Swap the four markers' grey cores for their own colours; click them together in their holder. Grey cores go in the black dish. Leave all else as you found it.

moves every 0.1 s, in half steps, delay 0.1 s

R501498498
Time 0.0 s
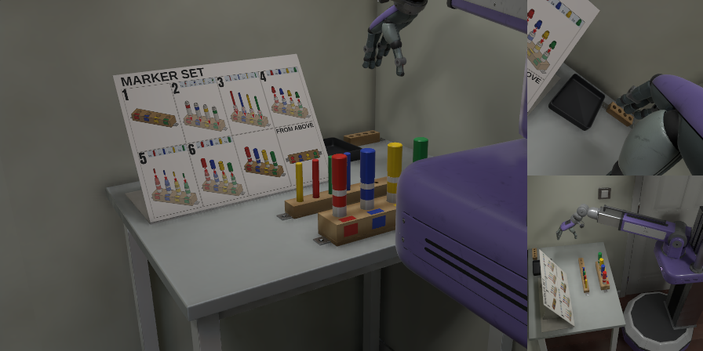C520 R559540542500600500460500591093t515490622i521603619m504605623r487605619l472601598e575492493

B496500500
B484499500
B469499501
B456498501
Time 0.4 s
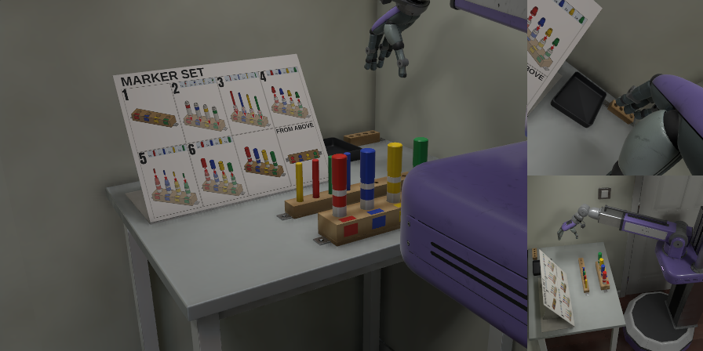C520 R561540539500600500460500591093t515490622i521603619m504605623r487605619l472601598e576492491

B447498501
B443498501
B443498501
B448498501
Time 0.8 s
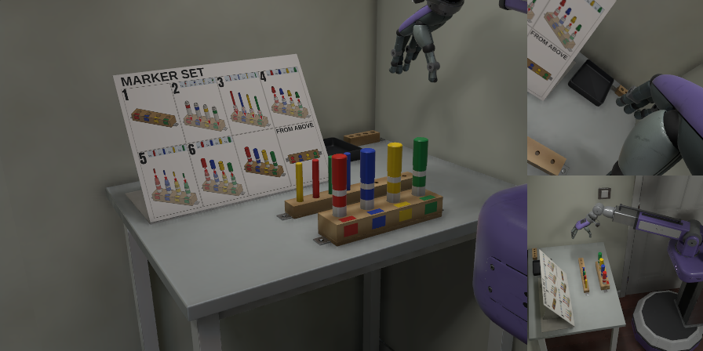C520 R570540518500600500459500591093t515490622i521603619m504605623r487605619l472601598e585492472

B459498500
B472499500
B488500500
hold
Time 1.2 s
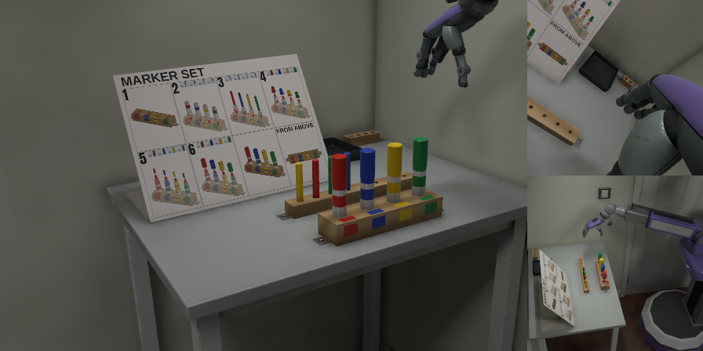C520 R577540503500600500459500591093t515490622i521603619m504605623r487605619l472601598e593492456

hold
hold
hold
hold
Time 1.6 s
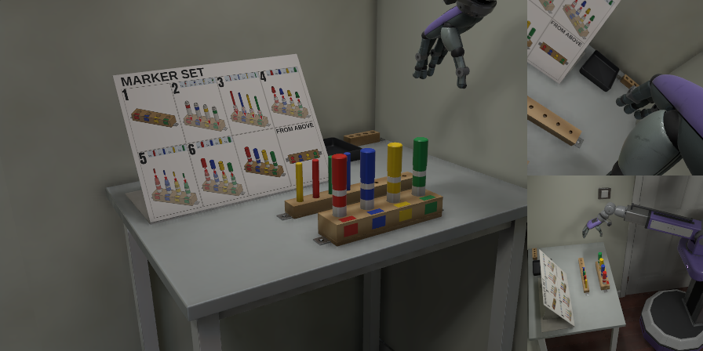C520 R577540504500600500459500591093t515490622i521603619m504605623r487605619l472601598e593492455

Rr500499500
Ri501500500m501500500r500485503l500495503
Ri502500500r500456498l502473507
Ri502500500m502500500r503436474l506447497
Rr504446459l509442475
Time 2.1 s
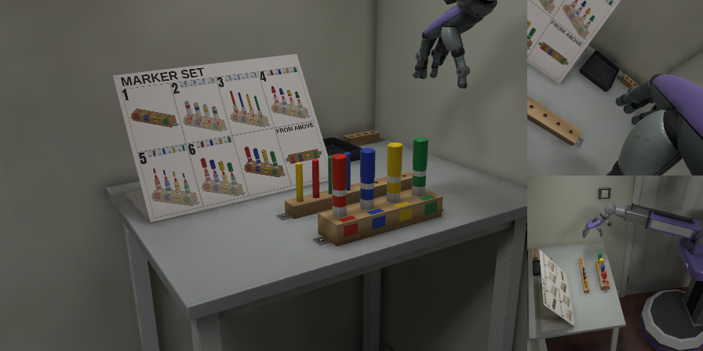C520 R577540504500600500459500591093t515490622i522603619m505605623r487586623l472592603e593492455

Rr503473467l508461467
Rr501492481l504485477
Rl502496489
R500498496t500502500i500499500m500499500r501499495l502499495
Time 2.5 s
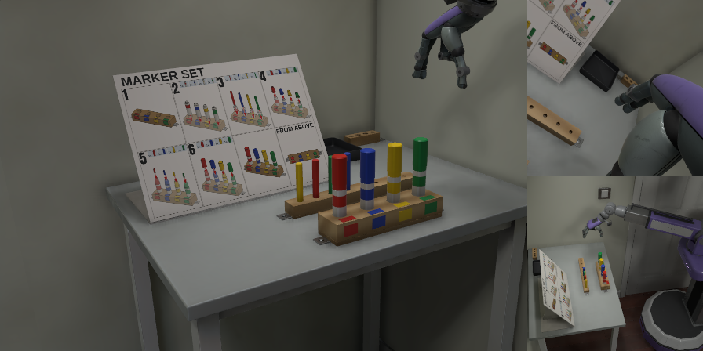C520 R577540504500600500459500591093t515490622i523603619m506605623r491533583l480534576e593492455

R495494479498504499500t500505500i500496501m500495500
R488490459494510499500t500508500i500493502m500492500
R481486438492518498500t500510500i500491503m500490500
R476484422490522497500t500510500i500491503m500489500
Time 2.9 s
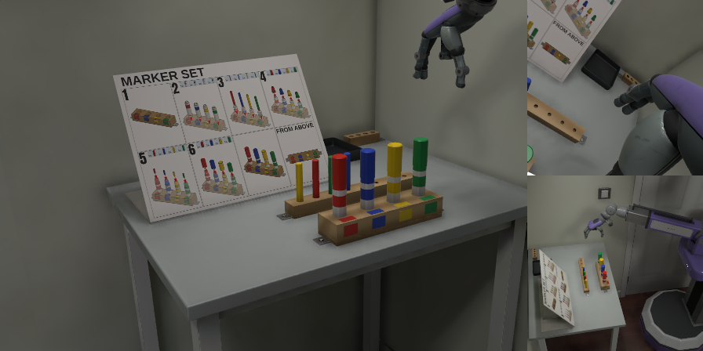C520 R576539500500600498462502592090t515495622i523599620m506600623r492532579l482533571e591491452

R473482413488522496500t500511500i500491502m500489500
R475482414488522498500t500511500i500491501m500489500
R474484416488522498500t500509500i500491500m500489500
R473484418488522496500t500507500i500490500m500489500
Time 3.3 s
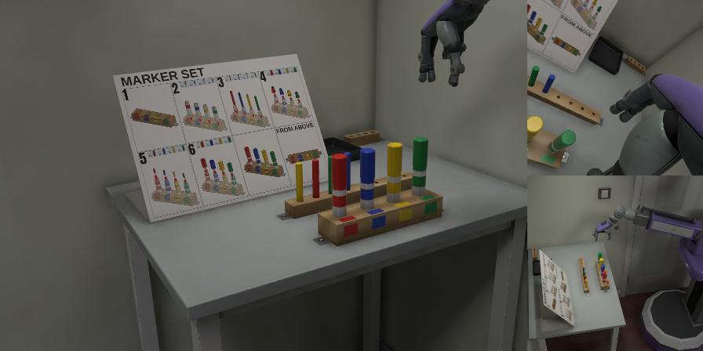C520 R571536483502600491477509597064t515508622i523588623m506587623r492532579l482533571e583487437

R479486432490518497500t500505500i500490500m500495500
R484488449492512498500t500505500i500495500m500495500
R493494471494506499500t500506500i500496500m500496500
Rt500499500i500497500r500500499
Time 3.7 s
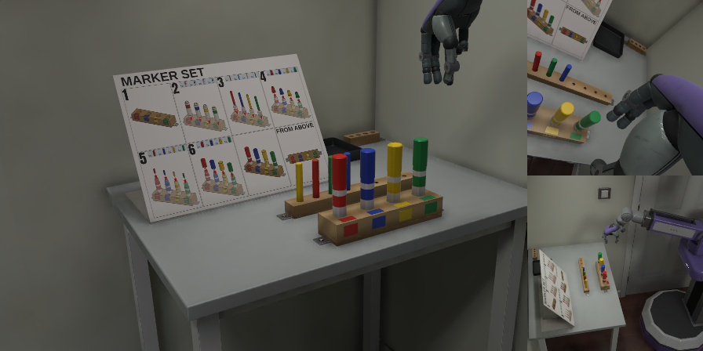C520 R566533469502599484490516598045t515516622i523576623m506577623r492532579l482533571e577484426

Rt500508498i500492499m500493498r500499496l501499498
Rt500498500i500499500m501500500r500500499l500499500
Rt500501500m500501500l500500501
R500504504502504501500t500501500i500501500m500501500
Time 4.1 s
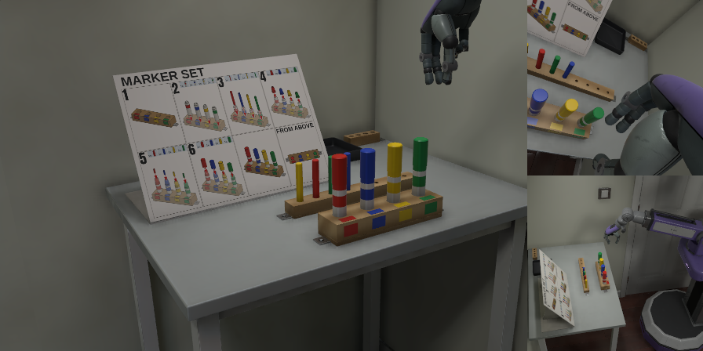C520 R565533468502598483491517598034t515521621i523570623m506571622r492531577l482532569e576484425

R501516516504512500500t500509498i500496499m500496499r500499498l501500499
R500532530509520500500t500501500i501500500m500500501r499500500l501500500
R499544540512526499500t500502500i500500501m500500501
R501550546513530498500t500498501i500502501m500502501r500500501
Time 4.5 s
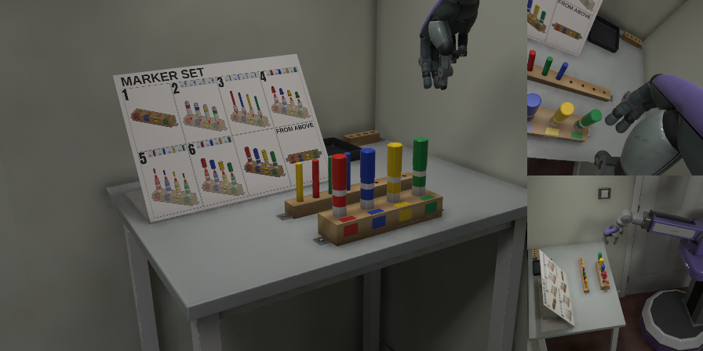C520 R565537471500599486499514599030t515525621i524570622m506570622r492531577l482532570e575487426

R500552547513532498500i500501500m500501500
R500554547514530499500
R500554547515530497500
R500550538513526498500
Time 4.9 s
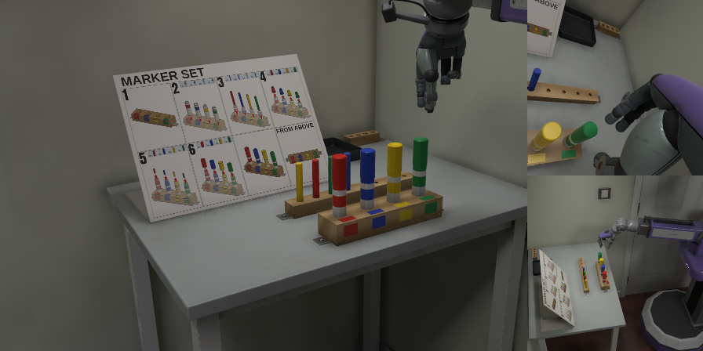C520 R565547481499600494520506598034t515523622i524572623m506572623r492531578l482532570e570497432

R500542525507516499500
R501530512
R501514503503502499500
hold
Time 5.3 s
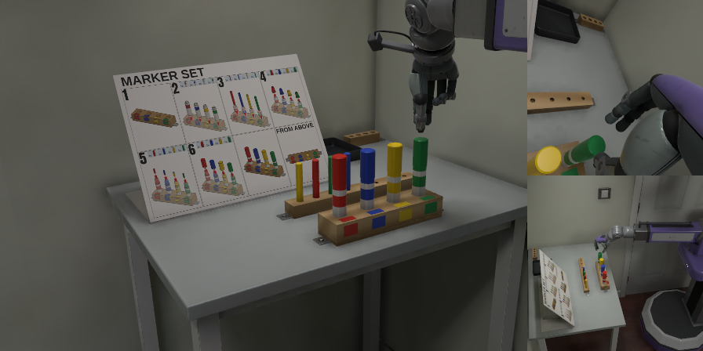C520 R565557487500600500532500595035t515523622i524572623m506573623r492531578l482532570e567506436

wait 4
R503498499
hold
hold
R501498498
hold
hold
R503518499t500502500i500499500m500499500
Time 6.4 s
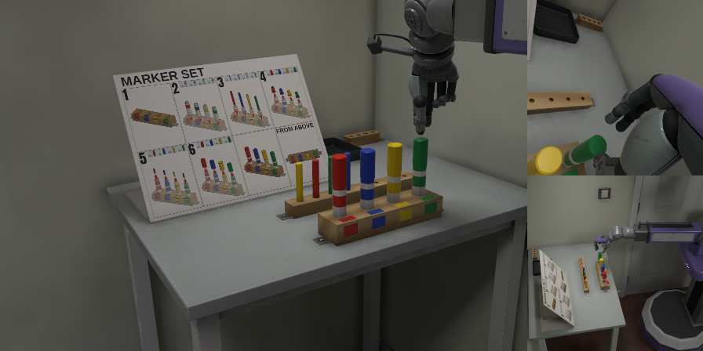C520 R565557487500600501532499595035t515523622i524572623m506573623r492531578l482532570e567506435

R503540499t500507499i500496500m500496499r500499498l501500499
R503562499t500502500i500499500m500498500r500500499l500501500
R502570501t500499500r499500500l500501501
R502564501m500501500r500500501
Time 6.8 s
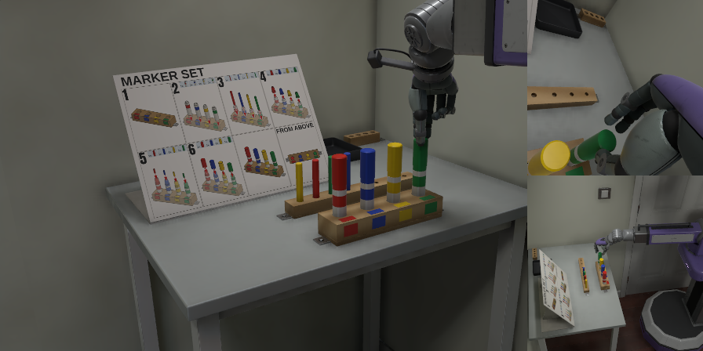C520 R565565487501600500532499595028t515527621i524570623m506570623r492531577l482532569e567512435

R501552498
R501534498
R501518498
R501506498
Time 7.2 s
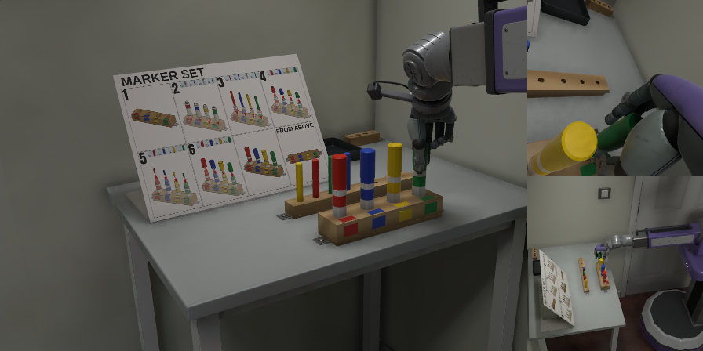C520 R565576487500600501532499595032t515524622i524571623m506571623r492531579l482533571e567522436

hold
hold
R502498501
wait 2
Rt500501500i500498500m500499500
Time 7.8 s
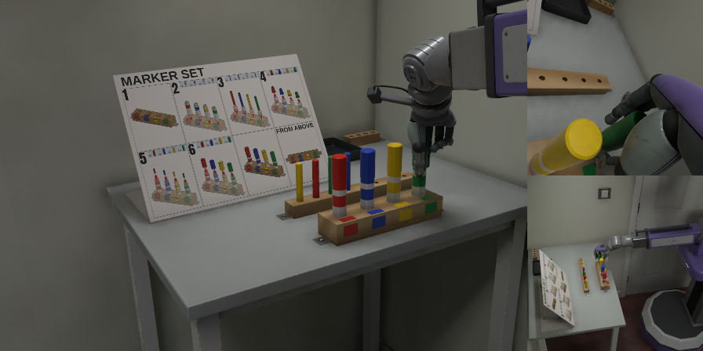C520 R565577487500600501533499595032t515524622i524571623m506571623r492531579l482533571e567523436

Rt500505500i500495500m500495500
Rt500508500i500491500m500492500
Rt500510500i500495500m500490500
Rt500504500i500494499m500496500
Rt500500499i500498500m500501500
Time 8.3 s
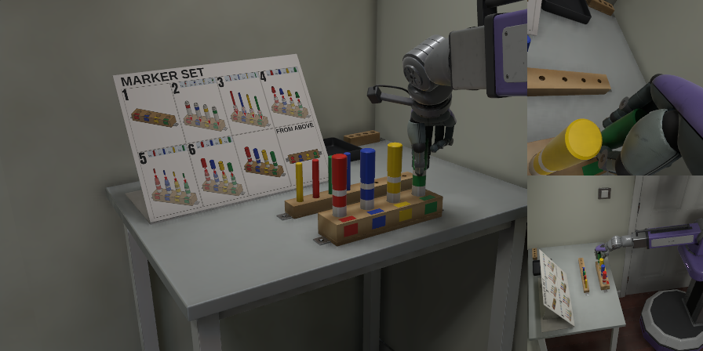C520 R565577487500600501533499595018t515531622i524565623m506563623r492531579l482533571e567522436

Rt501513495i499492498m500494497r500500497l501499498
Rt503527488i498487496m499488494r500499496l501499496
Rm499487495r500499496l502499496
R500496496t503523490m499489495r500499496l502499496
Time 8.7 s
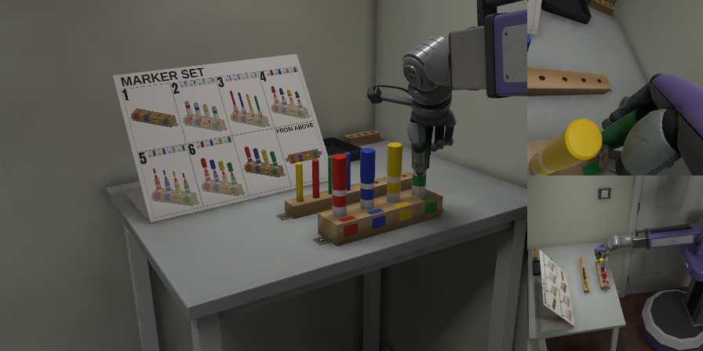C520 R565577487500600501533499595015t515532621i524562623m506562622r492531576l482532568e567523436

R499494493504500500500r500499496l502500496
R498494490511500497500t503522491r500499496l501499496
R497496485514500496500r500499496l501499496
R495498484512500495500r500499496l500499496
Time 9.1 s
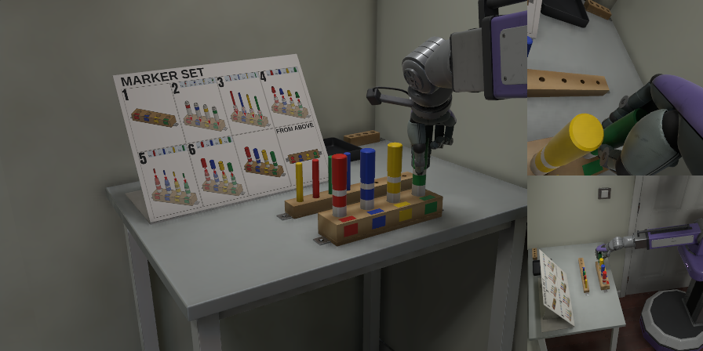C520 R565576486502600505532494594015t515532621i524562622m506562622r492529572l484531562e566523433

R495498484511500497500r500499496
R495498484t504524490i496484496m500485494r500499496l500500498
R497498485503500499500t504525488i496480494m500482492r500499496l500501498
R498494487t504525487i495475492m499478489r500500496
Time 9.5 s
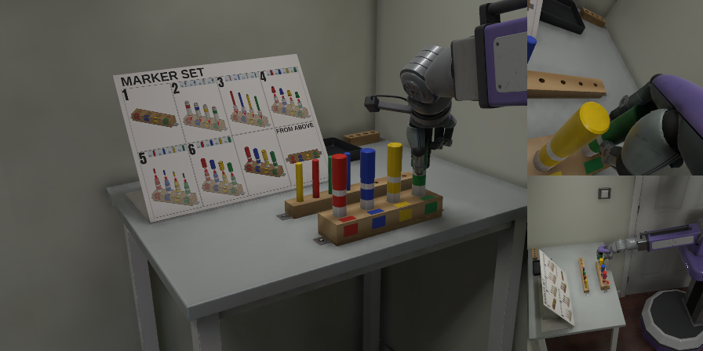C520 R564576484504599511532488594015t515537620i525567623m506566624r492528567l483530558e565524428

R497490485i496473492m499477489
R497486485t504526485i497477493m501480491
R497484485r500501498
R493486487
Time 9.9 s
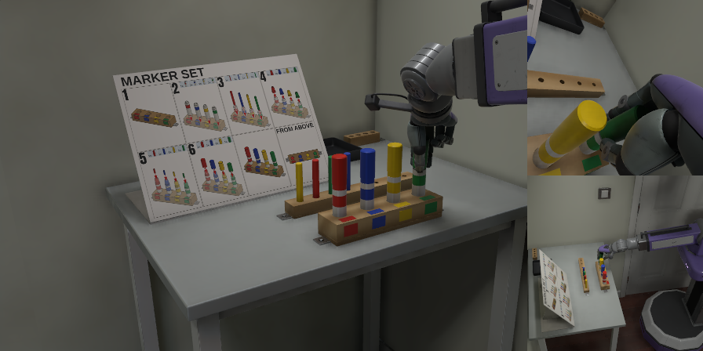C520 R564575483504599511532488594011t516539620i528568624m504563623r492528565l483531557e565524427

R493486487t502518491i494481496m501487494
R497498496t501506498i498493499m500495498r500499500
R500504504496500503500t500499501i500499500m500499500
R502508510491500504500t500499500i501499500m500500499
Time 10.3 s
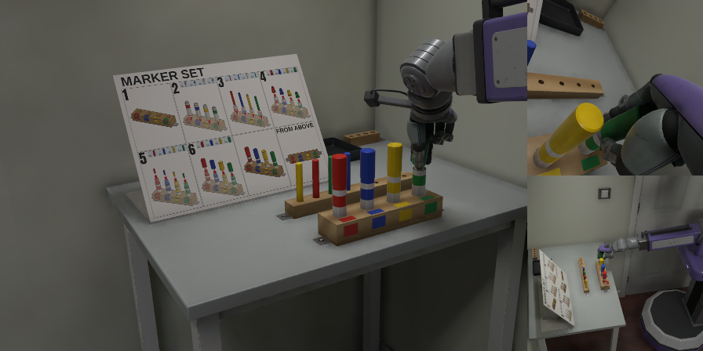C520 R564574483504599511532488594013t516539620i528570624m504564623r492528565l483531557e564522426

R506508514488500505500m500499500
R507508517486500504500m500499499
R508504515486498504500t500500499i499500500m500500499
R505504512
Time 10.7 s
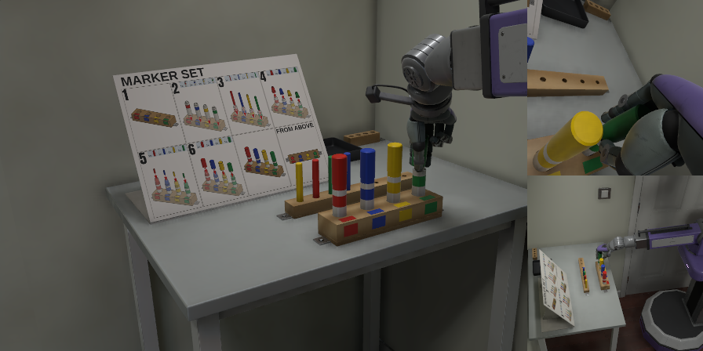C520 R564575485501600503533497594015t516537620i529570624m503565623r493528565l483531557e566522432

R503504506497500501500t500500499i500502499m500502500
Rt500494500i499505498m501506500r500501502l500500502
Rt500488502i498505499m501510501r499501506
Rt500488502i497501500m502506501l500500508
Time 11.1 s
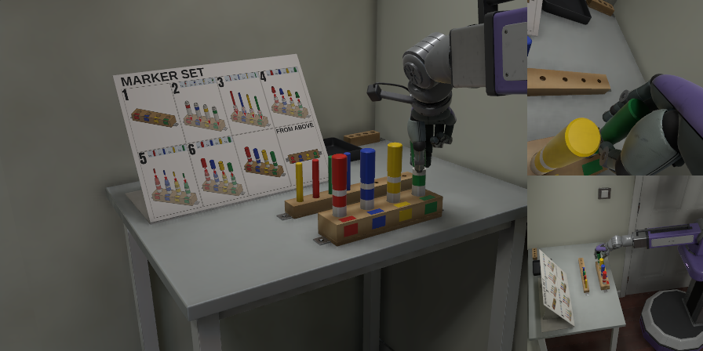C520 R565576487500600500532500595023t516533620i527573623m504569622r493528566l483531558e567522435

R501496498500498500500t499493502i497498501m502501501r499502508l499501507
R502484501500484500500l499501506
R502472501500468500500i499498500r500502505
R502468501500460500500r500501503l500501505
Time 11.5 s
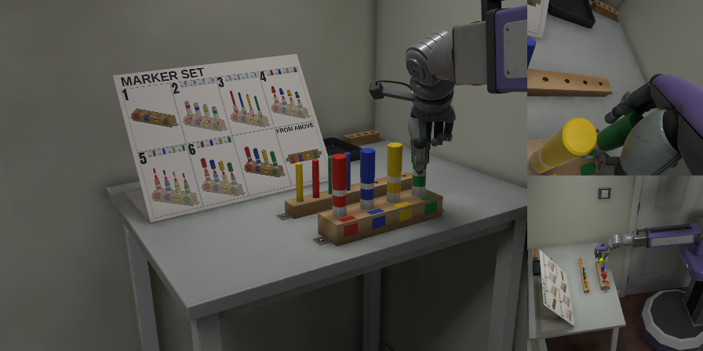C520 R565574487500600500525500597034t515523622i524573623m506572623r491530575l482532565e567521435

R503470499500462500500l500501505
R502480501502476501500
R503492499501490503500
hold
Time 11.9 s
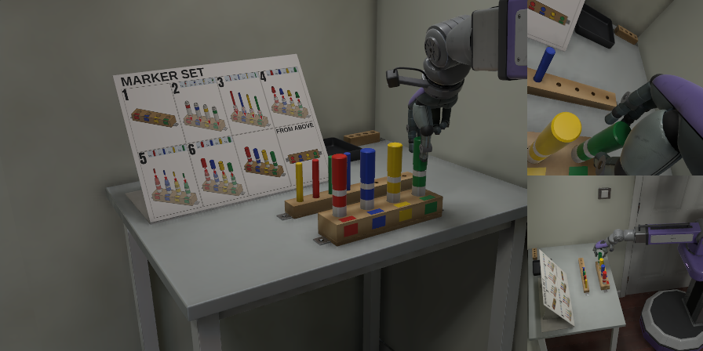C520 R565569487500600501504499600033t515523622i524572623m506572623r491531578l482532570e573516434

R503500499500500500500
R500500500
hold
Rt500504500i500496500m500495500
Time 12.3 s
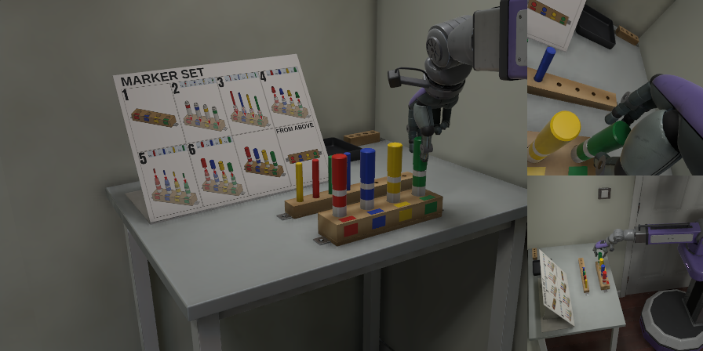C520 R565569487500600501503499600033t515523622i524572623m506572623r491531578l482532570e574516434

Rt500507500i500492500m500492500
Rt500510500i500490500m500489500
Rt500505500i500494500m500494500
Rt500501499i500498500m500498499
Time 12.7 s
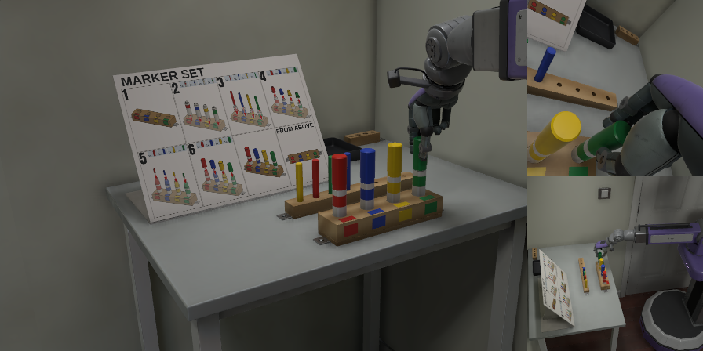C520 R565569487500600501503499600020t515529623i524564623m506564624r491531578l482532570e574516435

Rt501507497i499497499m500497498r500500499l501500500
Rt501514495i499494499m500494497r500499496l501499496
Rt501517494i498492498m500492496l502499496
R501492498500492500500t501515495m500492497r500499496l502499496
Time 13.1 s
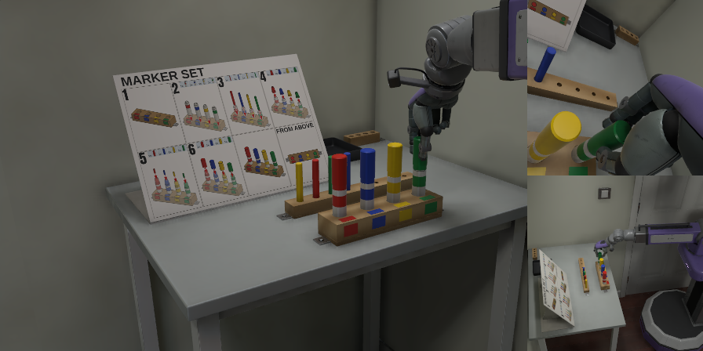C520 R565569487500600501503499600018t515530622i524564623m506563623r492531576l482532568e574516435

R501484498500476500500r500499496l502500496
R503474499500462500500r500499496l501499496
R502468501500458500500t501515495r500499496l501499496
R502472501499468502500r500499496l500499496
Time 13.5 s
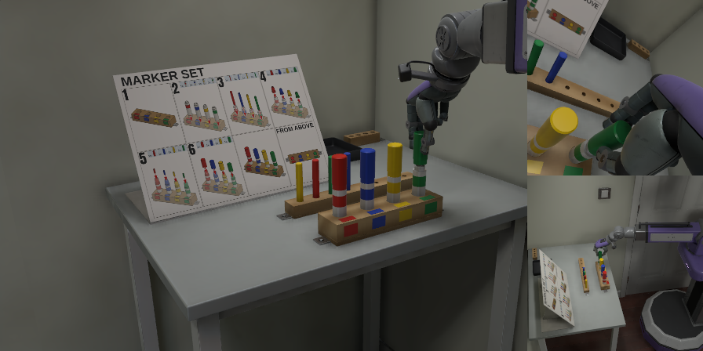C520 R565566487500600500485500599018t515530622i523563623m506563623r492530572l484531562e577514435

R501486498499484502500
Rr500499496l500500498
Rr500499496l500501498
hold
R502494501500498500500t501514496r500500497
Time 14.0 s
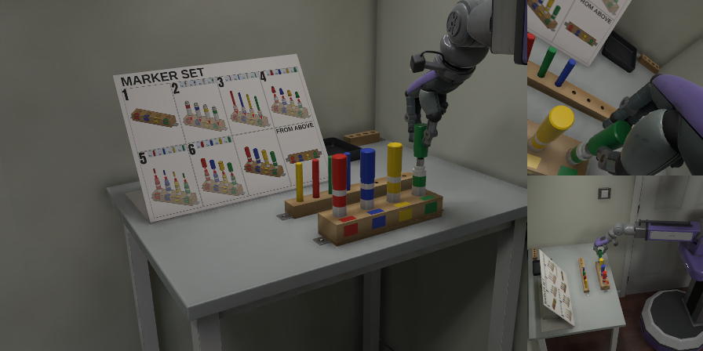C520 R565563487500600500474500597018t515530622i523563623m506563623r492528567l483530558e580511436

R509476505500492500500t501512497i499494499m499494498
R521458511500484500500r500501498
R548464525500474500500t500511497m500495498r500501498
R573484541500468500500t500510497i500494499r500501498
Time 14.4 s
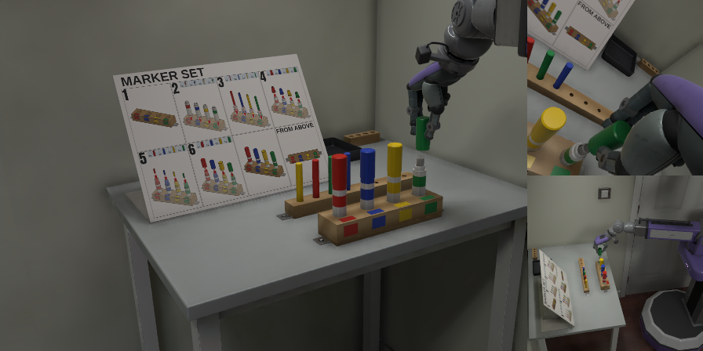C520 R567559488500600500469500595018t515530622i523563623m506563623r492528565l483531557e583508438

R582518546500466500500i500495499r500500498
R571548537500468500500t500510497
R542576522500478500500i499496499
R518594509
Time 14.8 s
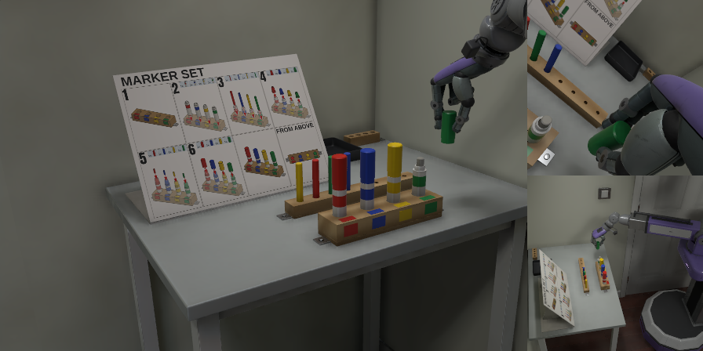C520 R581562496500600500448500585018t515529622i524563623m506563623r492529564l483531557e599510449

R504602500
R501600498
R501586498m500496498
R501568498
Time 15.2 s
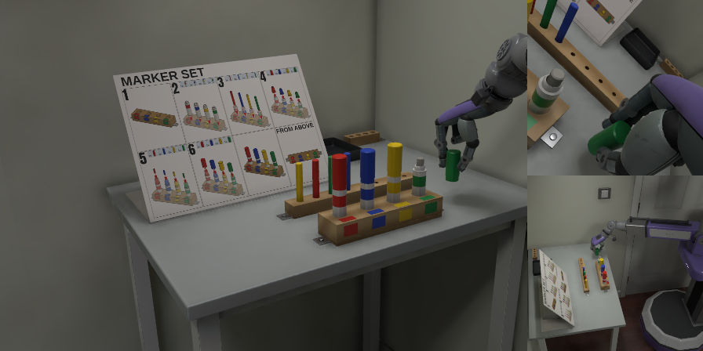C520 R584582498500600500444500583018t515529622i524563623m506563623r492529564l483531557e602527452

R501544498
R501524498t501507498i499497499m500496499
Rt500502500i500499500m500499500r500500499
R498506499500498500500t500499500i500501500m500501500r500500501
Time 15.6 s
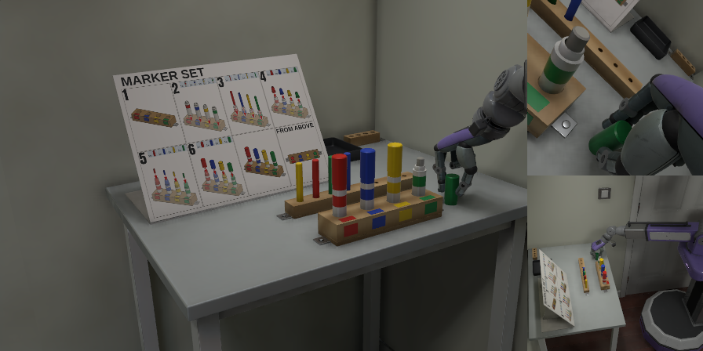C520 R584592498500600500445500583018t515529622i524563623m506563623r492529564l483531557e602536452

Rr499500500
Rt500499500i500501500m500501500r500500499
Ri500502500m500501500r500500499
Rt501497500i500503500m500503500
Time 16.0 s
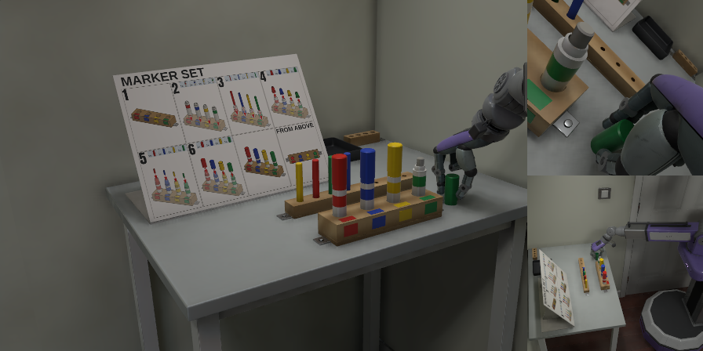C520 R583593498500600500444500583022t514527622i524564623m507565623r492529565l483531557e602537452

Rt501494500i500508500m500507500r500500503l500500503
Rt501494500i500508500m500507500r499501506l500500505
Rt500497500m500505500l499501510
Rl499501506
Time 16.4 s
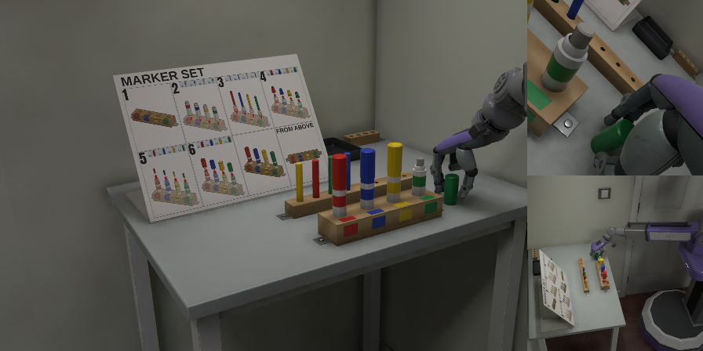C520 R583593498500600500444500583033t515522622i524571623m507571623r492529568l483531559e602537452

Rr500501503
Rr500501503l500501502
Rr500501503l501501503
Rr500501503
Rr500501503l500501502
Rl500500502
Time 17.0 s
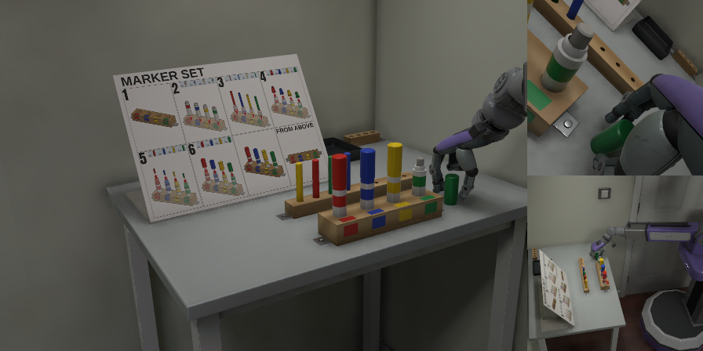C520 R583593498500600500444500583036t515522622i524573623m507573623r492531576l482532567e602537452

Rr500500502
R501482498l500500502
R501456498
R501426498
R500402500
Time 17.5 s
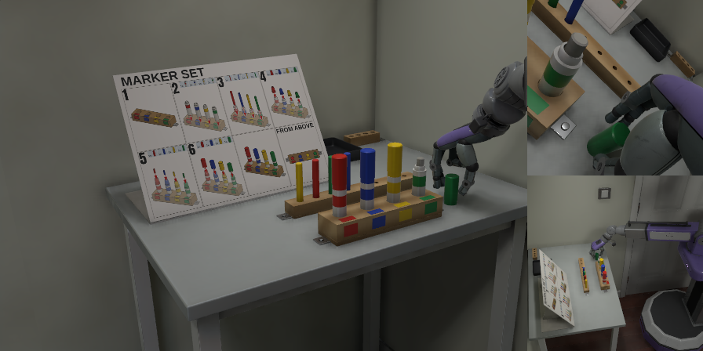C520 R583589498500600500444500583036t515522622i524573623m507573623r492531578l482532570e602533452

R493390496t500504500i500495500m500496500
R481392488t500504499m500498499r500500499
R458416473t501509498i499494499m500496499r500499496l501499498
R429454458t500502500i500499500m500498500r499500500l501500501
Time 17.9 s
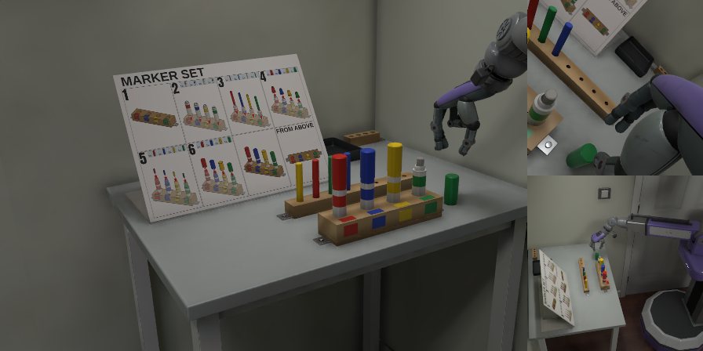C520 R582569497500600500444500583031t515524622i524570623m507570623r492531578l482532570e600516451

R421486453t500502500i500498500m500499500r499500500l501500501
R431498459t499498501i500501500m500501501r500500501l500501502
R458500473m500500501
R481500488
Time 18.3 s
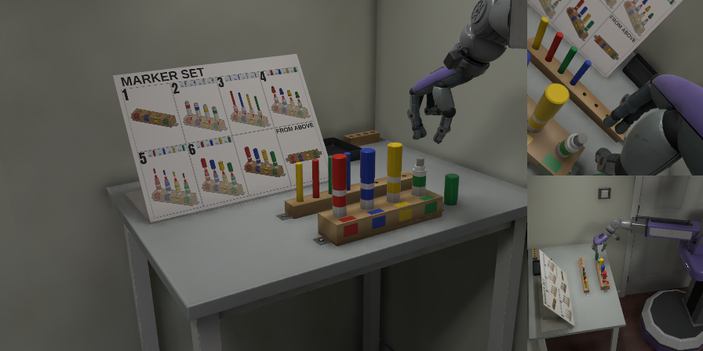C520 R567563488500600500444500583025t515527622i524567623m507569622r491531578l482532570e588511442

Rm500499500
hold
hold
R501516498t500503500i500498500m500498500
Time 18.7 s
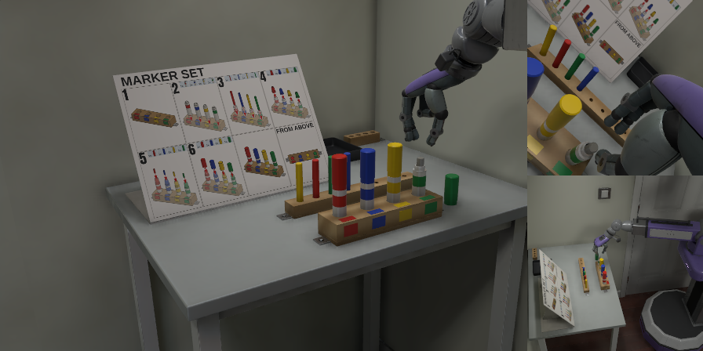C520 R565563487500600500444500583027t515526622i524568623m507569623r491531578l482533571e586511441

R502534496t501505499m500497499r500500498l501500499
R502544496t500501500i500499500m500498500r500500499l501500500
R501542498t500502500m500499500
R501530498t500499500i500499500l500500501
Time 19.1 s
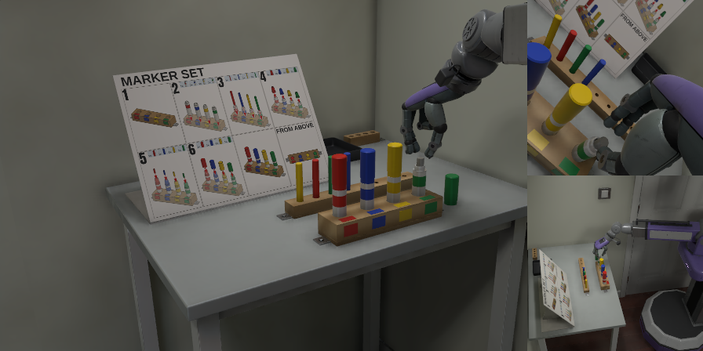C520 R565570487500600500444500583022t515529622i524567623m507566623r491531578l482532570e586516441

R501518498
hold
hold
Rt500501500i500499500m500498500
